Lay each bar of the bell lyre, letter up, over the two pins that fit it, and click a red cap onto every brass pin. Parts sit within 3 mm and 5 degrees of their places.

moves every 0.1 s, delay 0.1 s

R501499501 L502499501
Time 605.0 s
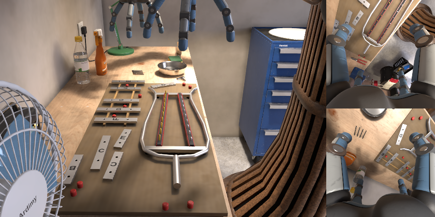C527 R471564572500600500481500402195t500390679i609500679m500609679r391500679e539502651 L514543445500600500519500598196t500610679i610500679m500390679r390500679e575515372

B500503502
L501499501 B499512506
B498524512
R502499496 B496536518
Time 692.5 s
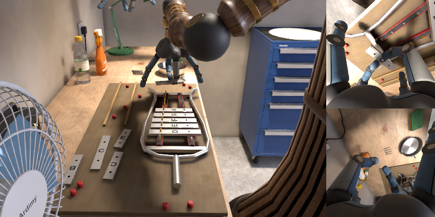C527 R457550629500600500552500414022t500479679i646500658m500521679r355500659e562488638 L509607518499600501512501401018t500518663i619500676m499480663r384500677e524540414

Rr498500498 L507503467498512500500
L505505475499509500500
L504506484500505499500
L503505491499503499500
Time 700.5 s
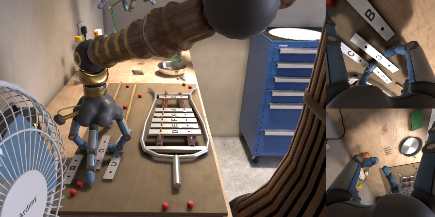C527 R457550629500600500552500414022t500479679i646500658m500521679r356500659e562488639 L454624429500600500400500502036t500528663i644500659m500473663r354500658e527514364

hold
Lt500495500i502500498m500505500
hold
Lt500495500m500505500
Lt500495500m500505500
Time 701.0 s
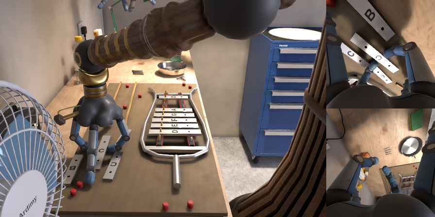C527 R457550629500600500552500414022t500479679i646500658m500521679r356500659e562488639 L454624429500600500400500502026t500523663i643500660m500477663r354500658e527514364

Lt500495500m500505500
Lt500495500m500505500
Lt500497498m500505497
Lt500497496i500500499m500507494r503500502
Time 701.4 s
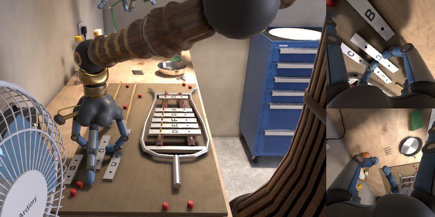C527 R457550629500600500552500414022t500479679i646500658m500521679r356500659e562488639 L454624429500600500400500502020t500519664i643500660m500480664r354500658e527514364

L501499499t500496497i499500501m500508495r503500503
L501497499m500506497r504500504
L501493499t500495498i501500499m500506497r505500504
L501489499t500495497m500507496r502500502
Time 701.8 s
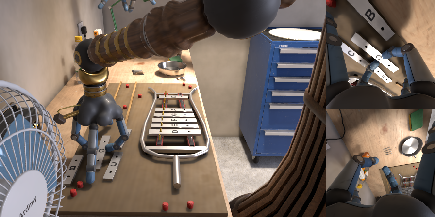C527 R457550629500600500552500414022t500479679i646500658m500521679r356500659e562488639 L454623429500600500400500502018t500519663i641500662m500481663r360500663e527514363

L504484499500498501500t500494496i499500501m500508494
L510478500500493500500i497500502m500509494r497500498e500490493
L519476501500485500500m500510493r499500499e504491489
L529478502500476500500t500493495m500511493e510497485
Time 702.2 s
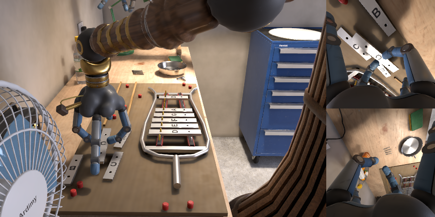C527 R457550629500600500552500414022t500479679i646500658m500521679r356500659e562488639 L458614429499600500400499490018t500519663i638500664m500481663r361500663e528510358

L537483503501468500500i496500503m500512492r501500501e516505483
L542488504501465499500t500492494i495500504r503500502e519511484
L543492504500464499500i494500504m500513491e520514486
L543494503500463499500e521517488
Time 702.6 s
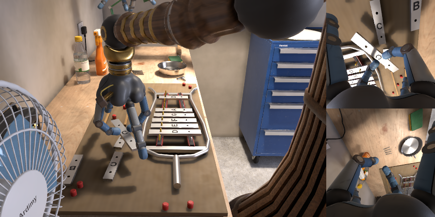C527 R457550629500600500552500414022t500479679i646500658m500521679r356500659e562488639 L475609430499600500418499443018t500519663i633500668m500481663r364500666e537513350

L543497504500463499500t500490493m500515490r504500503e523520489
L543499504500463499500i498500501m500515489r505500503e524523492
L541500504500466499500t500489492i498500501m500516488r505500503e524524494
L536501503500469499500i497500502m500517487r504500502e523523496
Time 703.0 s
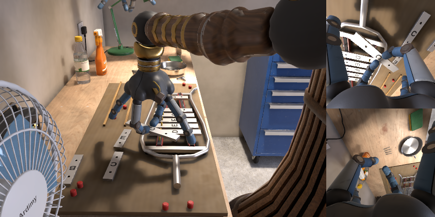C527 R457550629500600500552500414022t500479679i646500658m500521679r356500659e562488638 L493608432499600500460499408018t500518663i630500670m500481664r369500669e549522345

L531503502500474499500t500489491m500518487r504500502e520521498
L525504502500479499500e516518500
L519505501500485499500t500488490i498500501m500519485r503500502
L512506501500490500500t500487490i497500501m500520485r503500502
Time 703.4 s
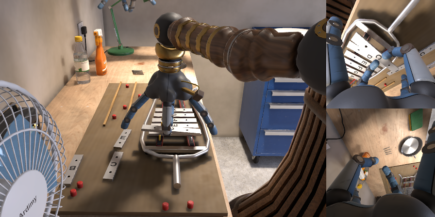C527 R457550629500600500552500414022t500479679i646500658m500521679r356500659e562488638 L504609433499600500493500400018t500518663i627500671m500481664r373500671e558531344

L507505500500495500500
Lt500486489i498500501m500521483r503500502
L502500499500500499500i498500502m500522483
Lt500485488i497500502m500523482r503500501
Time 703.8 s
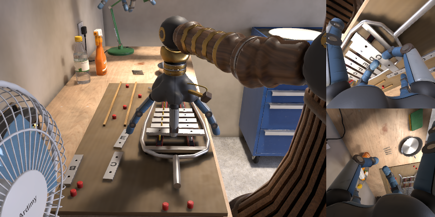C527 R457550629500600500552500414022t500479679i646500658m500521679r356500659e562488638 L505611433500600500498500400018t500518663i624500673m500481664r376500673e559532344

L501499499
L501499499501500500500t500484487i497500501m500524480r502500501
L501500498502500499500
L502502498502500498500t500483486i498500501m500525479r502500502
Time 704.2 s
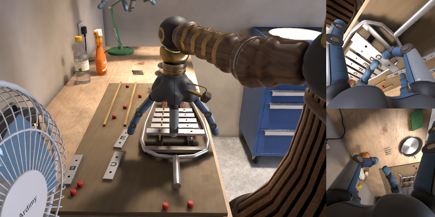C527 R457550629500600500552500414022t500479679i646500658m500521679r356500659e562488638 L505611433501600501498501400018t500518663i620500675m500481664r379500674e560532344

L502503498
L501505499i497500501m500527477r504500502
L500505499t500482485i497500501r502500501
L501505500
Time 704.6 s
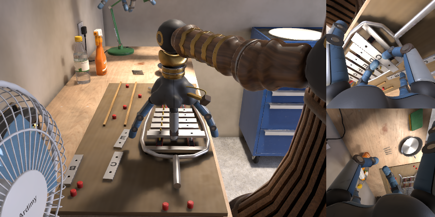C527 R457550629500600500552500414022t500479679i646500658m500521679r356500659e562488638 L505613433502600502498502400018t500518664i617500676m500481664r382500676e560533344

L501505499i499500501r502500501
L501506499
L501505499
L501503499
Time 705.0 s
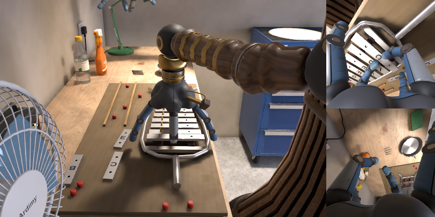C527 R457550629500600500552500414022t500479679i646500658m500521679r356500659e562488638 L505616433502600502498502400018t500518664i617500677m500481664r383500677e561534344

L501502499
hold
hold
L501500499
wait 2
Lt500490493m500515490
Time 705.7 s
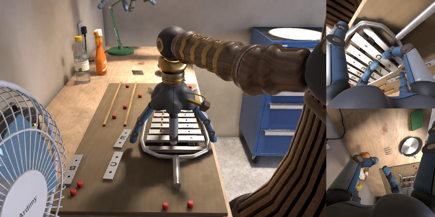C527 R457550629500600500552500414022t500479679i646500658m500521679r356500659e562488638 L505617433502600502498502400018t500518664i616500677m500481664r383500677e561534344

Lt500501500m500501500
Lm500499500
Lt500502500m500498500
Lt500503500m500497500
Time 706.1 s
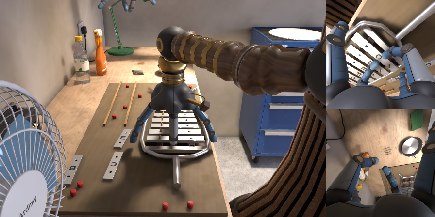C527 R457550629500600500552500414022t500479679i646500658m500521679r356500659e562488638 L505617433502600502498502400019t500519664i616500677m500481663r383500677e561534344

Lt500503500m500496500
Lt500508499i512500494m500490500r488500493
Lt500506499i519500489m500490500r483500490
Li519500488m500491500r480500487
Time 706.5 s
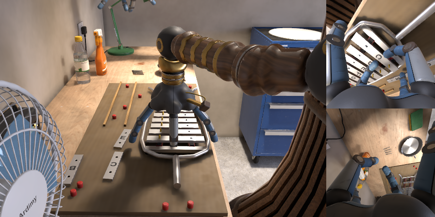C527 R457550629500600500552500414022t500479679i646500658m500521679r356500659e562488638 L505617433502600502498502400034t500527663i627500671m500474662r374500672e561534344

Li516500489m500494501r485500489
L501499499i512500491m500496501r489500492
L501497499m500498501r493500495
L501493499i503500497m500501501r495500496
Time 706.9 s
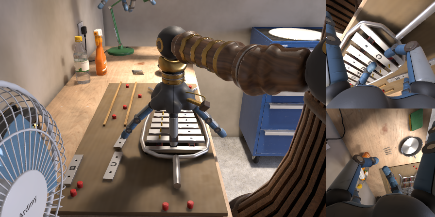C527 R457550629500600500552500414022t500479679i646500658m500521679r356500659e562488638 L505616433502600502498502400040t500528663i644500660m500468663r357500660e561534344

L501489499m500504500
L497488500500506500500i503500497
L491489501500514500500i504500496r499500499
L485492502500522501500
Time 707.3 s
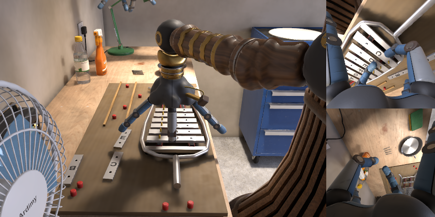C527 R457550629500600500552500414022t500479679i646500658m500521679r356500659e562488638 L503611433502600501488502401037t500528663i643500660m500471663r355500658e557531344

L482494503500529501500
L478495504500533500500i505500496
L476496504500535500500
L475497504500537501500i502500498
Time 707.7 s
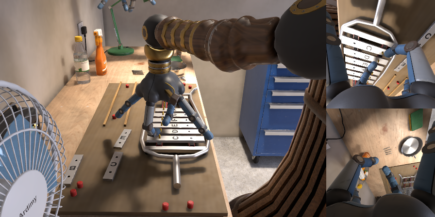C527 R457550629500600500552500414022t500479679i646500658m500521679r356500659e562488638 L494610435502600500443501418037t500528663i646500658m500472663r354500657e545521347

L476497504500537501500
L476498504500537501500
L476499503501537501500e477480513
L476500503501537501500e479481513
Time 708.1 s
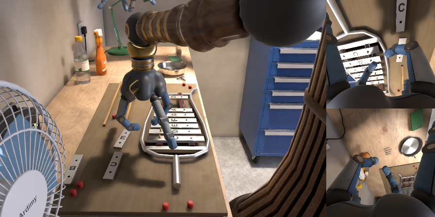C527 R457550629500600500552500414022t500479679i646500658m500521679r356500659e562488638 L483609438502600499407501462037t500528663i646500658m500472663r354500657e534511352

L476501503501536501500e480485515
L477502503501534501500e483489515
L479502503501531501500e485490514
L483503503500526501500e488494513
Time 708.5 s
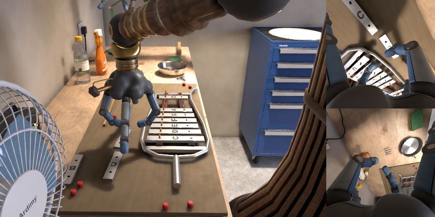C527 R457550629500600500552500414022t500479679i646500658m500521679r356500659e562488639 L472610440501600500401501514037t500528663i646500658m500472663r354500657e527505358

L487503502500521501500e491497511
L491503501501516501500
L494504500501510501500
L497504499500505501500
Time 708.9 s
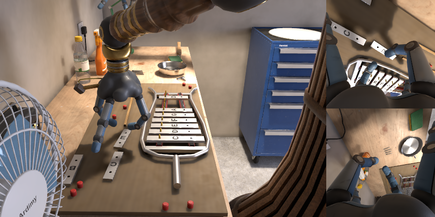C527 R457550629500600500552500414022t500479679i646500658m500521679r356500659e562488639 L467612441500600500408500538037t500528663i646500658m500472663r354500657e524504361

hold
L501500499
L501500499500500500500
hold
hold
